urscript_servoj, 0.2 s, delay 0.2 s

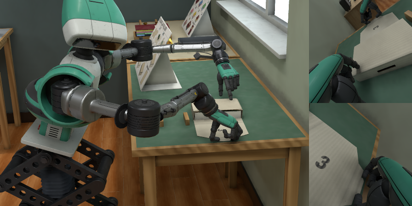R joints 105 35 -93 102 53 -70 70, 606 -50 -4, -1 1 -100, 100 9 -1, 23, tips 15 20 106, 17 73 107, 6 43 74, -10 40 66, -21 39 59. L joints 98 59 -77 66 127 -73 -71, 630 320 42, 6 -16 -99, -33 93 -17, 68, tips 15 12 123, 15 -98 125, 6 -44 74, -10 -40 66, -22 -39 60. Torso joints 114. Base. Camera 500 -1733 760, -8 94 -34, 100 7 -4
servoj([1.8275, 0.6140, -1.6194, 1.7852, 0.9233, -1.2287, 1.2160]) # right
rq_move(194) # right
set_thumb([0.015, 0.020, 0.106]) # right
set_index([0.017, 0.073, 0.107]) # right
set_middle([0.006, 0.043, 0.074]) # right
set_ring([-0.010, 0.040, 0.066]) # right
set_little([-0.021, 0.039, 0.059]) # right
servoj([1.7104, 1.0362, -1.3468, 1.1493, 2.2221, -1.2760, -1.2356]) # left
rq_move(75) # left
set_thumb([0.015, 0.012, 0.123]) # left
set_index([0.015, -0.098, 0.125]) # left
set_middle([0.006, -0.044, 0.074]) # left
set_ring([-0.010, -0.040, 0.066]) # left
set_little([-0.022, -0.039, 0.060]) # left
set_torso([0.114])
set_base([0.000, 0.000, 0.0000])

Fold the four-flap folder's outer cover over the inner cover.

servoj([1.8266, 0.6122, -1.6199, 1.7847, 0.9246, -1.2319, 1.2176]) # right
rq_move(241) # right
set_thumb([0.018, 0.043, 0.098]) # right
set_index([0.021, 0.053, 0.097]) # right
set_middle([0.006, 0.043, 0.070]) # right
set_ring([-0.010, 0.040, 0.062]) # right
set_little([-0.020, 0.039, 0.056]) # right
servoj([1.7138, 1.0304, -1.3535, 1.1467, 2.2108, -1.2803, -1.2280]) # left
rq_move(77) # left
set_index([0.016, -0.096, 0.126]) # left
set_little([-0.022, -0.039, 0.059]) # left
